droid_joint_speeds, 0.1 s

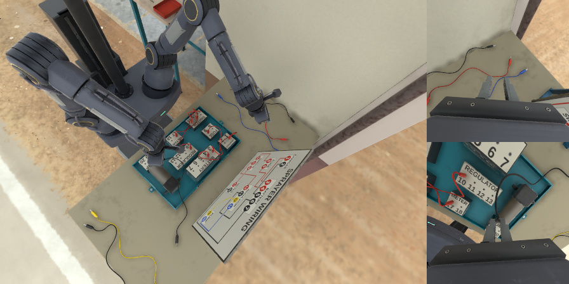R joints -52 28 -39 109 -4 55 -24, 396 -116 137, -2 -3 -100, 67 -74 1, 10. L joints -10 33 -11 89 -59 50 -94, 589 328 163, 36 46 -81, 78 -63 -1, 26. Torso joints 470. Base. Camera 689 -186 946, -22 31 -93, 73 68 5

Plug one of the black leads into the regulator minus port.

[0.03, -0.17, 0.27, 0.03, 0.01, -0.26, -0.46, 1.00, -0.20, 0.35, -0.56, 0.46, -1.35, -0.76, 1.31, 0.76, 0.000, 0.000, 0.000, 0.00]
